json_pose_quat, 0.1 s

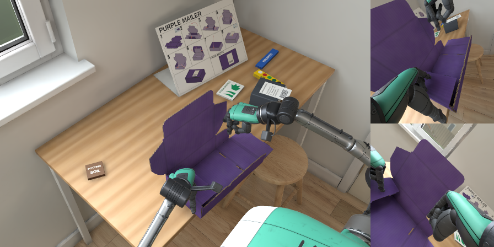R 625 -288 164, 27 10 -96, 85 44 29, 0, tips 21 44 80, 18 46 124, 6 44 75, -10 40 66, -22 39 59. L 553 -84 76, -6 -18 -98, -81 58 -5, 70, tips 15 12 123, 15 -102 125, 7 -44 75, -10 -40 66, -21 -39 60. Base. Camera 95 283 1014, 55 -40 -73, -59 -81 0
{"right": {"position": [0.625, -0.288, 0.164], "rotation": [0.088, 0.518, 0.843, 0.116], "gripper": 0.000, "thumb": [0.021, 0.044, 0.080], "index": [0.018, 0.046, 0.124], "middle": [0.006, 0.044, 0.075], "ring": [-0.010, 0.040, 0.066], "little": [-0.022, 0.039, 0.059]}, "left": {"position": [0.553, -0.084, 0.076], "rotation": [0.067, 0.455, -0.885, 0.065], "gripper": 0.070, "thumb": [0.015, 0.012, 0.123], "index": [0.015, -0.102, 0.125], "middle": [0.007, -0.044, 0.075], "ring": [-0.010, -0.040, 0.066], "little": [-0.021, -0.039, 0.060]}, "base": [0.000, 0.000, 0.000]}

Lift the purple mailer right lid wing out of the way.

{"right": {"position": [0.624, -0.268, 0.139], "rotation": [0.068, 0.448, 0.885, 0.110], "index": [0.017, 0.048, 0.124]}, "left": {"rotation": [0.068, 0.456, -0.885, 0.063], "gripper": 0.069, "index": [0.015, -0.105, 0.124], "middle": [0.007, -0.043, 0.075]}}
